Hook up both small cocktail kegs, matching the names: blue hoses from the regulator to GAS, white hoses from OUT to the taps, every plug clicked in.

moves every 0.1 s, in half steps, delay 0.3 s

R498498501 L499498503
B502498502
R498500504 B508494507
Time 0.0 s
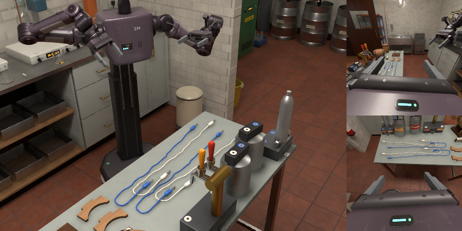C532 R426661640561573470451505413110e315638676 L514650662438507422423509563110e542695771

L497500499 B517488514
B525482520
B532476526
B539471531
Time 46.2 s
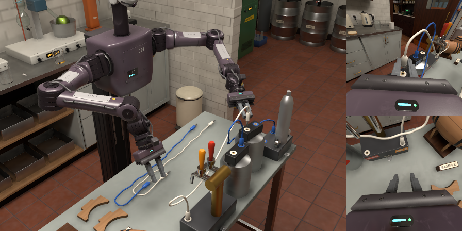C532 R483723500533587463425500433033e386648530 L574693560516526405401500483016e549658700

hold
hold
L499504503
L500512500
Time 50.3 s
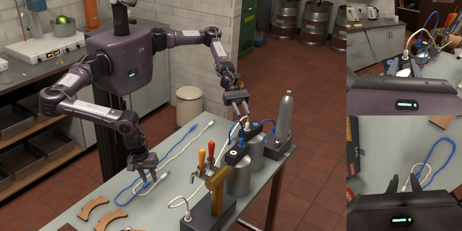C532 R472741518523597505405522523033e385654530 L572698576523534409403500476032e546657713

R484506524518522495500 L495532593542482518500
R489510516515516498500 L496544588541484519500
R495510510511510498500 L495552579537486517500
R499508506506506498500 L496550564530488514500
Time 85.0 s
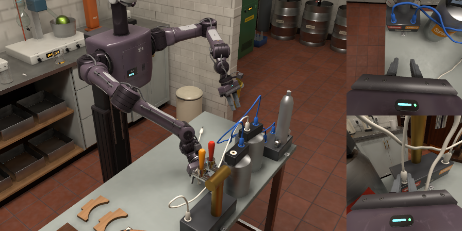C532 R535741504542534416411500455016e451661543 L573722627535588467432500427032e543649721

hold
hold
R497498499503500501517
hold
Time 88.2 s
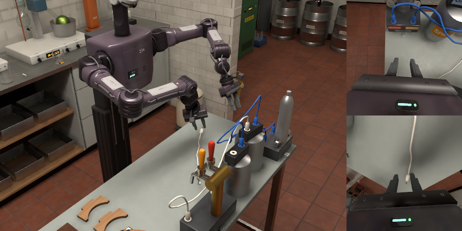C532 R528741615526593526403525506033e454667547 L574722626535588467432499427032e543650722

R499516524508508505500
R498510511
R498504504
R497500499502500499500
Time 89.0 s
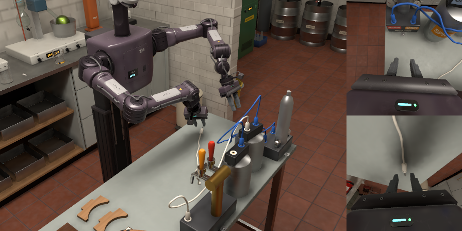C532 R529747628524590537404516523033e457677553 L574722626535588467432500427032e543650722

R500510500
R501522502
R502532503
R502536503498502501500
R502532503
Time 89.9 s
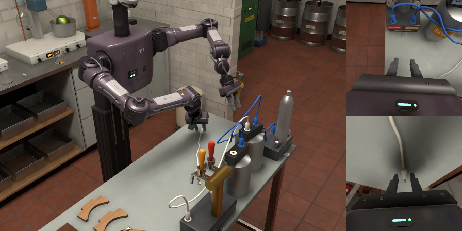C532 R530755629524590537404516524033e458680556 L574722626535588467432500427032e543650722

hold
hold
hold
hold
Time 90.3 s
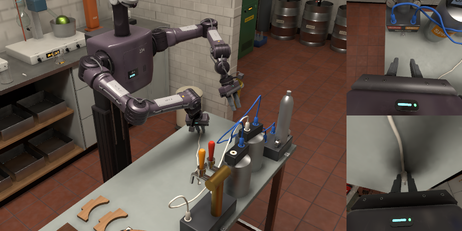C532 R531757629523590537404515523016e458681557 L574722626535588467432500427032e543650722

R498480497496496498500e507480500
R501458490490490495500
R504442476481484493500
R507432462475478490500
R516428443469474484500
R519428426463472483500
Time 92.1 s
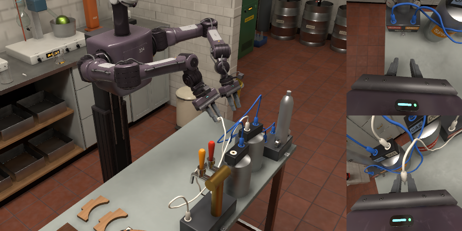C532 R546704572553578469423530444016e453636548 L574722626535588467432500427032e543649722

R508438426459494491500
R506454435465496494500
R504472447476496496500
R502486458485498498500
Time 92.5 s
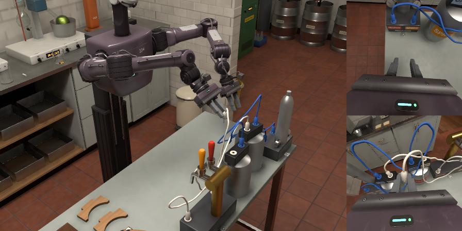C532 R549686553563556447430513430016e447627547 L574722626535588467432500427032e543649722

R500494474492500498500
R499498487496500498500
R498500494
hold
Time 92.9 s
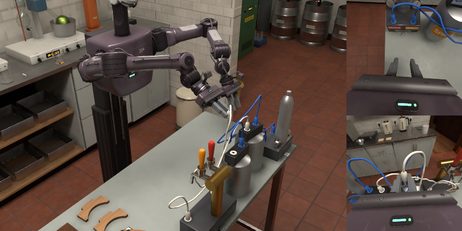C532 R550679540566543439432501427016e443625545 L574722626535588467432500427032e543649722

hold
hold
R498496489498498501500
R499496477498496501500
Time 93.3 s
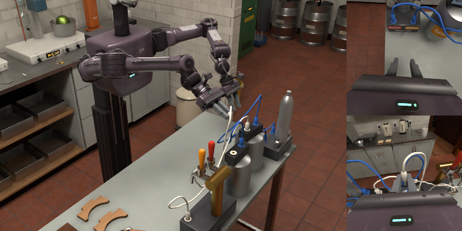C532 R551679538566542438432500427016e443625544 L574722626535588467432500427032e543649722

R501498464500492500500e477496486
R502500458502490499500
R505504456502488499500
R505508456500486500500
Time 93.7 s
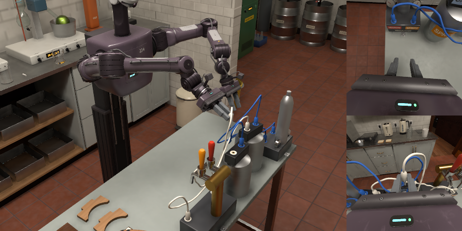C532 R552679535567542439433499425016e441625543 L574722626535588467432499427032e543649722

R508514460499486498500
R509518466499486498500
R507526474500488500500
R504528481500492500500
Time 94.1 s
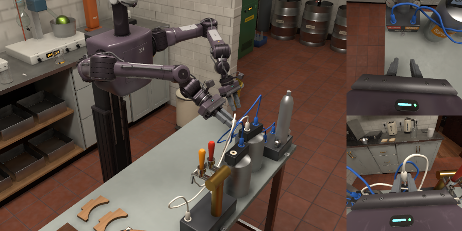C532 R553680525573542446441500420016e434626539 L574722626535588467432500427032e543649722

R500530488500496500500
R492530495500496500500
R489526502
R489522505
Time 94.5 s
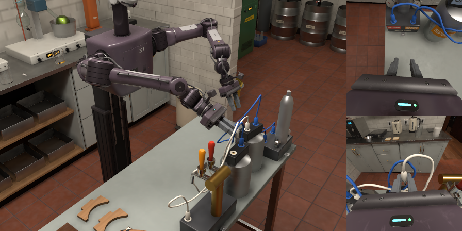C532 R555687520577542452447500415016e431629537 L574722626535588467432500427032e543649722

R492516503
R496508500
hold
hold
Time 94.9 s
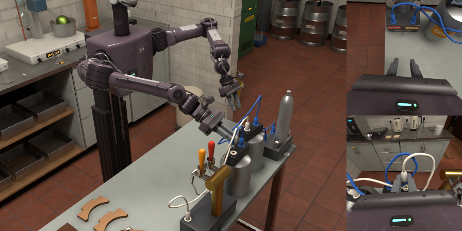C532 R554693520577542453448500415016e430631536 L574722626535588467432500427032e543649722

R496498500
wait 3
R497496499500516500500
R496496498500532500500
R496496500500538500500e562512527
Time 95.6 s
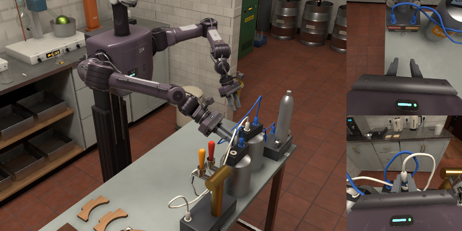C532 R554693520577542453448500415016e430632535 L574722626535588467432500427032e543649722

R498496501500538500500
R498496501500538500500
R496498500499538498500
R496500500499536498500
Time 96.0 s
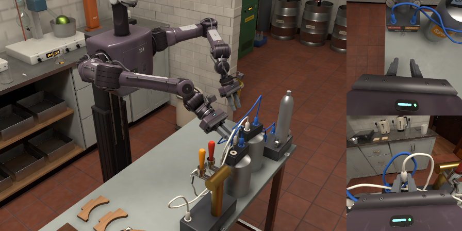C532 R554693519565542437430500428016e438633538 L574722626535588467432500427032e543649722

R496502500500534500500
R496502500500526500500
R494500502500518500500
R493500500500510500500
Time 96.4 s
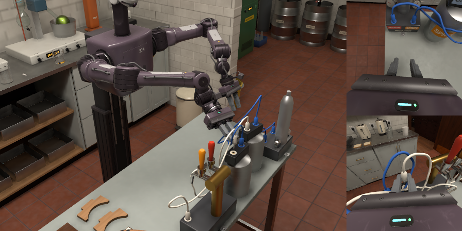C532 R554693520545542421413501450016e453639547 L574722626535588467432500427032e543649722

hold
hold
hold
hold
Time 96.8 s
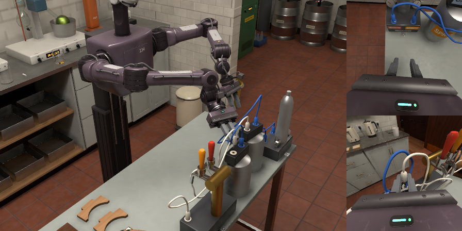C532 R554693520536542416408500461016e460643553 L574722626535588467432500427032e543649722

R497504499
R496512500
R496516500
R496518500
R496520500
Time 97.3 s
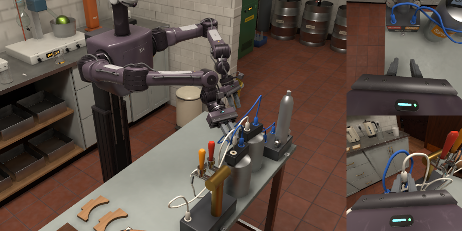C532 R554694520536542416408500461016e461643553 L574722626535588467432500427032e543649722

R496524500
R496532500
R496540500501500502500
R497550499
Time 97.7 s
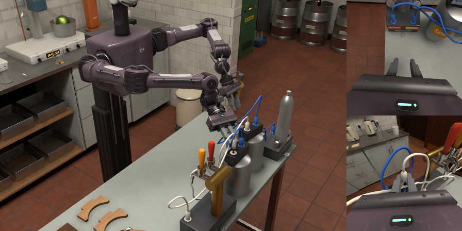C532 R554698520536542416408500461016e461645553 L574722626535588467432500427032e543649722

R496560498
R496568498
R496564498
R494556499
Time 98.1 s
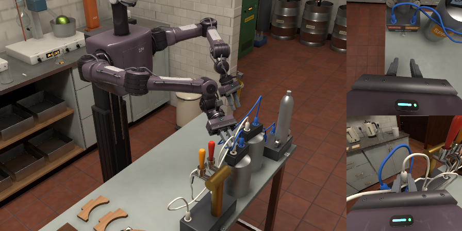C532 R554702520536538415408501461016e462648554 L573722627535588467432500427032e543649722

R494554499
R494542499
R494528499
R494514499
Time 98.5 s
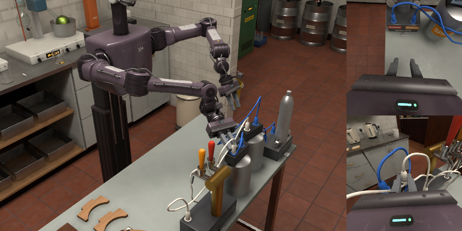C532 R554704520537536414408501461016e463650554 L573722627535588467432499427032e543649721

R494500499e503486501
R494496499e501488502
hold
hold
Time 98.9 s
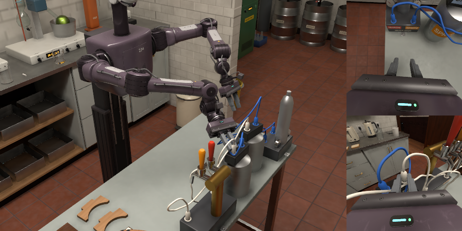C532 R554704520536539415408500461016e462649554 L574722626535588467432500427032e543649721

hold
R494496499503500501517
hold
R494496499500502500500
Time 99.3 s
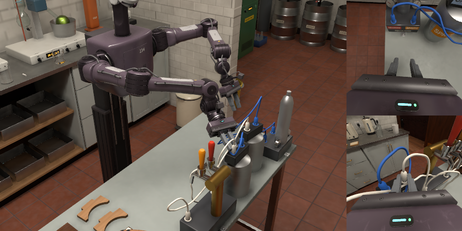C532 R554704520536541416408500461016e462648554 L574722626535588467432499427032e543649722

hold
hold
R495502503
R496502505
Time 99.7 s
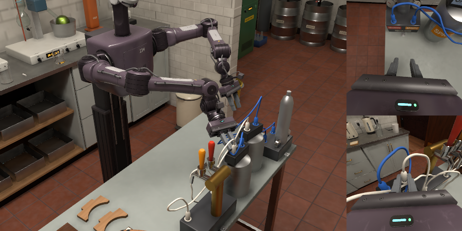C532 R554704520536542416408500461016e462648554 L574722626535588467432500427032e543649722

R492494514503494501500
R488488526506488501500
R484484531509482504500
R483484537512474504500
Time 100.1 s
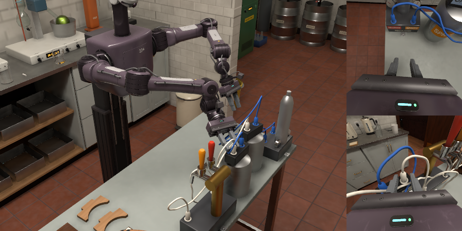C532 R553704520535542416408500461032e462648554 L574722626535588467432500427032e543649722

R484486534515466509500
R482494531517458513500
R480498525520456516500
R476502518521456518500
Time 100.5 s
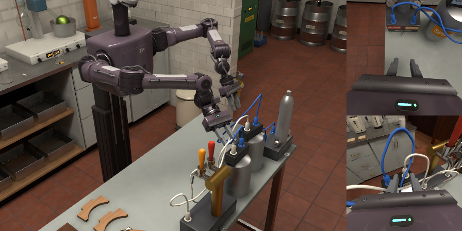C532 R551701527545548425414500449033e455643548 L574722626535588467432499427032e543649722

R471504514520458520500
R461506510518460524500
R452506507516464525500
R446506504514472526500e469486492
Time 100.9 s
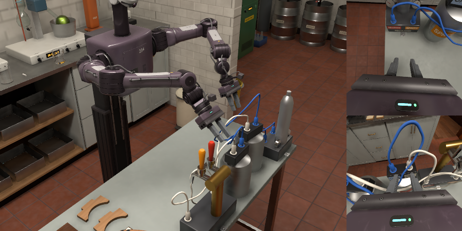C532 R547701532559563450435501424033e438638537 L574722626535588467432500427032e543649722

R442504501513484527500
R442502501509494525500
R455500500505498518500
R471500499502500511500
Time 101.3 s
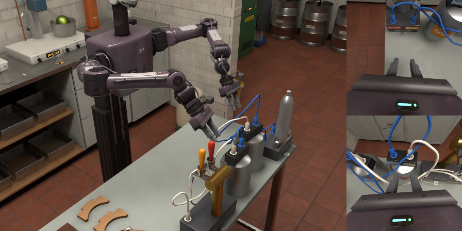C532 R538702534556579475458501409033e427636533 L574722626535588467432500427032e543649722

R486500500502502506500
R493500500
hold
hold
